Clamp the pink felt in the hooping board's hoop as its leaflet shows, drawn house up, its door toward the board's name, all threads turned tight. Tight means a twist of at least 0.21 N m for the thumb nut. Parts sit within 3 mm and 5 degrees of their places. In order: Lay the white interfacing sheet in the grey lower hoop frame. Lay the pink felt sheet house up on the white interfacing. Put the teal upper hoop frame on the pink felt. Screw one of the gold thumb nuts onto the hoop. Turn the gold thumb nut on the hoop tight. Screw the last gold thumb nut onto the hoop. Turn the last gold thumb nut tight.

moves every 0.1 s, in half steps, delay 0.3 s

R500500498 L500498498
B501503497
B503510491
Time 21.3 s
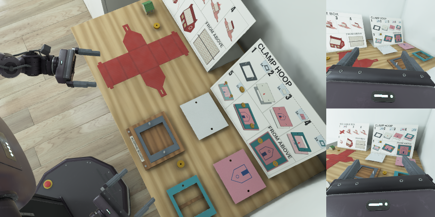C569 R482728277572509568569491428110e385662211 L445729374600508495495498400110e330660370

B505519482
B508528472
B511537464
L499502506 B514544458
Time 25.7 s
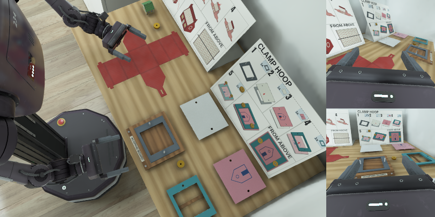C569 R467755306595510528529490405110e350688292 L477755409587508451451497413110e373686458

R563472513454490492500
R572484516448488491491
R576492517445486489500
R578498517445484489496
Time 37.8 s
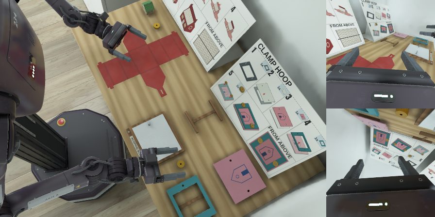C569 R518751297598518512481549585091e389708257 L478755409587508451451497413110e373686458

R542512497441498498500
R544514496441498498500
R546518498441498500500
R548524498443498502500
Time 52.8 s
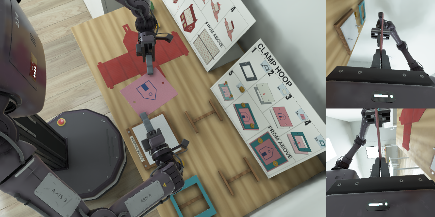C569 R483742337459500591500600500012e458680245 L489742374508500400500400500002e420689453

R506498479
R520498454498502498500
R536496439493508497500
R547496433489518496504 L497500494500496500500
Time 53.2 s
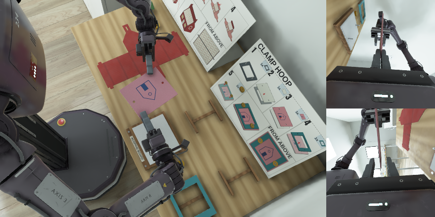C569 R483741336458500591500600500030e459679245 L489742374507500400500400500002e421689453

R562496435481532493500 L493506471502480500500
R571496439470542493507 L487510449504462499500
R570494445466546494500 L483512438506448501500
R568492450467546496500 L485516434506440501500
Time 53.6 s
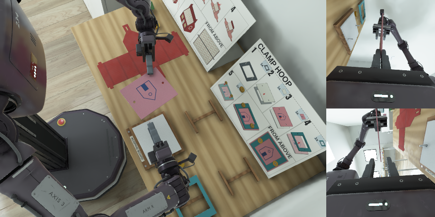C569 R493741323468508595502600493030e454674238 L490742373510500401500400500002e416692453

R569494454467546500500 L489518435505438503500
R566496460470544503500 L492518441505442505500
R541496477482528503500 L494512466505464503500e456518469
L496504490500486500500e500498502
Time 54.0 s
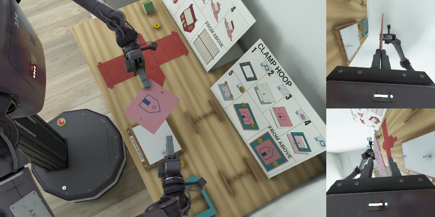C569 R509740311502532595499595468037e442669227 L486745358547505412502400496002e390702446

R502500502498502500503 L500502500500496500500e516494511
R521498490488516502500 L494508479502480502500e486514478
R546494470477534506500 L484518452503456504500e449538426
R553492456471544509500 L475526437503442506500
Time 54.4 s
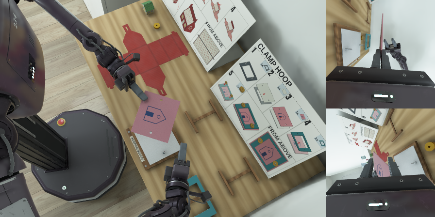C569 R516740306517543589491590458037e440667225 L486748352565507425505400494002e386704444

R557490454469546511500 L474532433503438506500
R552494461472542515500 L479542437503438506500
R546494470478534514500 L480552441503440508500
R528496485487522508500 L480556453501454508500
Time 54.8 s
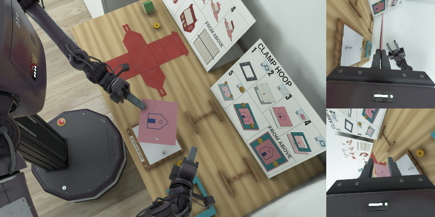C569 R525739301533556576477583449037e438664223 L483752344583510445509401494002e377710430

R510498496 L484556468501470506500
R498498502 L489538486500484502500
L493512497
hold
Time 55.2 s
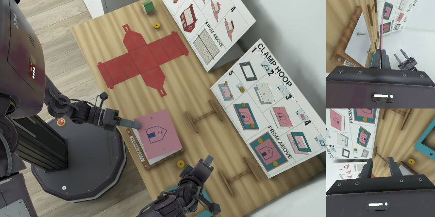C569 R535738293544570556456571445040e440664224 L479762331597515484515401498002e370714394

hold
hold
hold
hold
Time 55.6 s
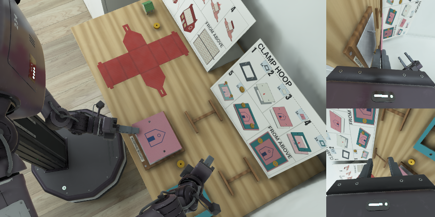C569 R535738293544571555456571445040e440664224 L478767329598516491516401498002e371713386

R497498505
R497498505498500500500
hold
R498498502500500500500
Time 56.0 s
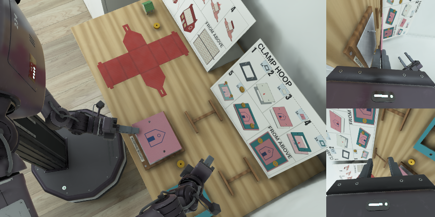C569 R535738293544570556456571445040e440664224 L478767329598516491516401498002e371713386

hold
L498500502500500500507
L498504502
L499508504502500500500
L498508502
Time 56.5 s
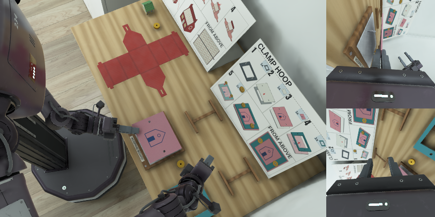C569 R535738294544571555456571445040e440664224 L478767329598516491516401498002e371713386

L498508502
L498510502
L498510502
L498510502501500506500e509502503
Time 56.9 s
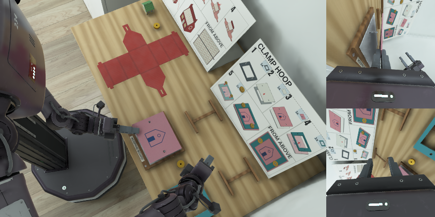C569 R535738294544571555456571445040e440664224 L478769329598516491516401497002e372713385

L496512501500500512500
L496510501
L496506501
L498502502501502504507
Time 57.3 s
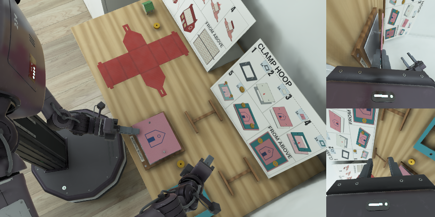C569 R535738294544571555456571445040e440664224 L478772329598519491519402497003e373713385

hold
hold
hold
L498500500
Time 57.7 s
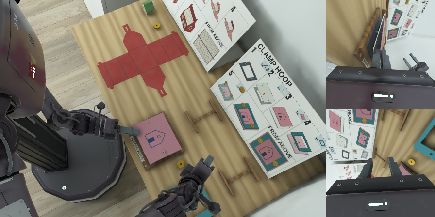C569 R535738294544571555456571445040e440664224 L478773329597521490521402497004e373714386

L498500500502500502520
hold
L498498500500500500500
hold
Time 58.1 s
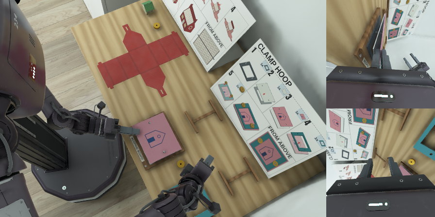C569 R535738294544571555456571445040e440664224 L478773329597522490522402497010e373714386

hold
L489498504
L474498504
L463492506
L455482510500500500506
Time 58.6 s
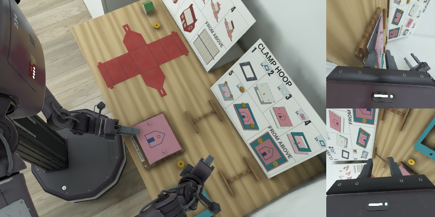C569 R535738294544571555456571445040e440664224 L478773329597522491522403497024e372713386

L460460529499500508500
L471434554501500518511
L481428576502502526500
L485434590503504532509
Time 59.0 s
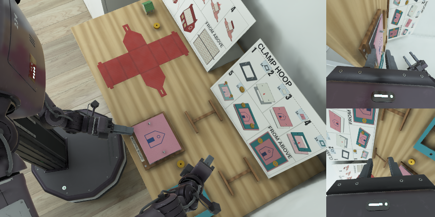C569 R535738294544571555456571445040e440664224 L470770331597524490523403497024e364711392

L491442599504504536500
L494448605504502538500
L496452606504502538500
L494456607504502538500
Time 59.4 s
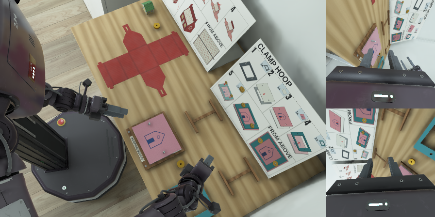C569 R535738294544571555456571445040e440664224 L466756348589545489544411494039e354706412

L496464592506502534500
L496474572504502526500
L497486543503500516500
L497494517
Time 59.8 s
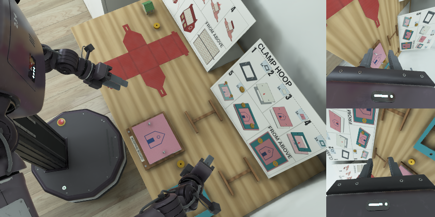C569 R535738294544571555456571445040e440664224 L464746371572569489568427489039e353700427

hold
hold
L498500502
hold
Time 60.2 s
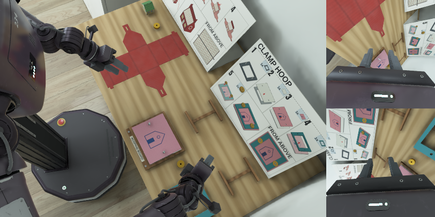C569 R535738294544571555456571445040e440664224 L464743379565576490575435488039e353699431

R498494502 L498498502
R498484502e504484501 L498488500e497490494
R498470500e504468501 L498472500e497472494
R496458501e502458502 L496458501e500460500
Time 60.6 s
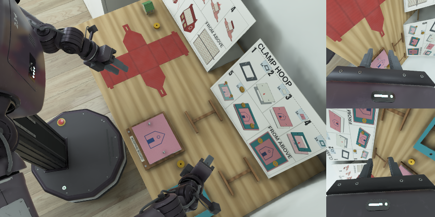C569 R535738294544571555456571445040e440664224 L464743379565576491575435488039e353699431

R496448501e500456500 L496448503e502460500
R498448502e502458500 L498448502e502462500
R498452502e502460502 L498454502e502462500
R498458502e502462502 L498460500e502462500
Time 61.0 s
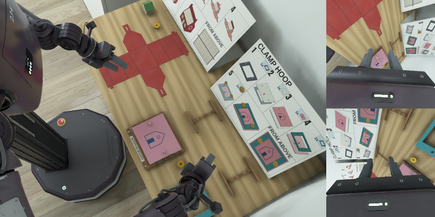C569 R535729294544571555456571445040e440655223 L464734379565576491575435488039e353691430

R498462500e502462502 L498462500e502460500
R496470503e503464504 L498470500e500458500
R496484503 Le500474500
L496498503
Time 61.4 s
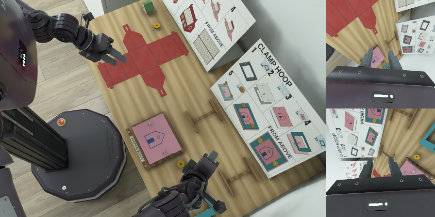C569 R535721294544571555456571445040e440648223 L464726379565576491575435488039e353684430

hold
hold
hold
R486514492488490488500
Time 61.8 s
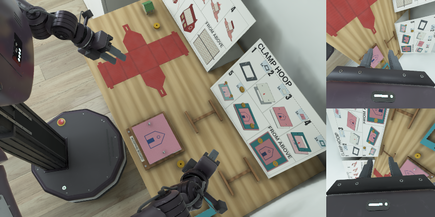C569 R535719294544571555456570445040e441643224 L464723379565576491575435488039e353678430

R475534484476478476503
R466548479469472471500
R466552477464470468505
R464558478462468468500
R466560477460468470507
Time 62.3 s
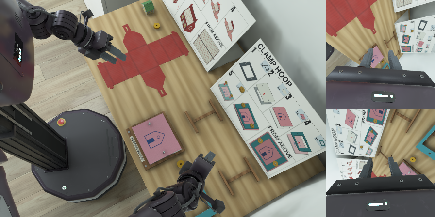C569 R532724291547572552471567432040e438642222 L464723379565576491575435488039e353679430

R468564477459468473500
R468570479459466475500
R468578479459466475500
R472584480459468477500
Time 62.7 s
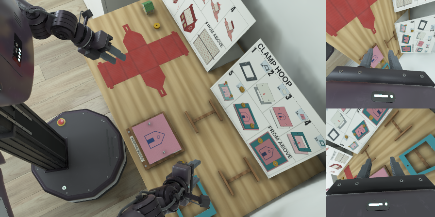C569 R524737286552574542504547412047e435644222 L464723379565576491575435488039e353679430

R479594485462470482500
R486598490469474485503
R495584497478484490500
R500560502489492496500
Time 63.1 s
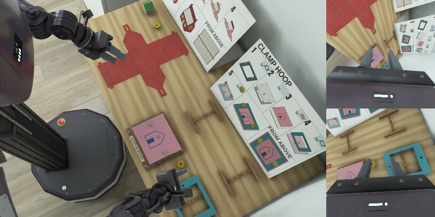C569 R519756281556576532533515407047e437652225 L464723379565576491575435488039e353679430

R503530504
hold
R498498500
hold
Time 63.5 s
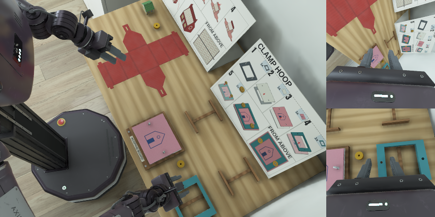C569 R518772280557577529544500410050e439661232 L464723379565576491575435488039e353679430

R498498500
hold
hold
R502508502
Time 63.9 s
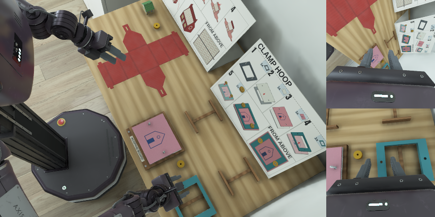C569 R518773280557577529544501410050e439661232 L464723379565576491575435488039e353679430

R505516503498500498500
R505520505
R505518503
R501510504
R498502502
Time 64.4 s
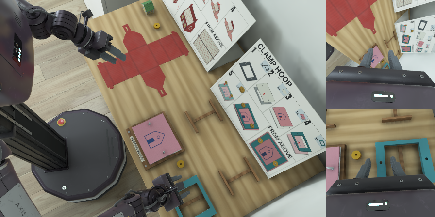C569 R519776280558577528544499410050e440664234 L464723379565576491575435488039e353679430

hold
R498498500500500500460
R498498500500500500460
R498498502500500500460
R498498502
